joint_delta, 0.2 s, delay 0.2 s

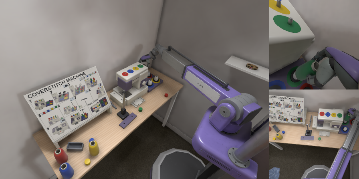R joints 28 87 250 29 -62 -55, 794 -301 194, 0 -1 -100, 95 31 0, 46, tips 15 16 122, 24 77 123, 6 76 123, -8 29 64, -17 31 56. Torso joints 694. Base. Camera 203 705 921, 41 -63 -66, -79 -61 8

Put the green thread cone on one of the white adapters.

R500461504510535479485t501519496i499492499m500488497r500500499l501500501 B500500500
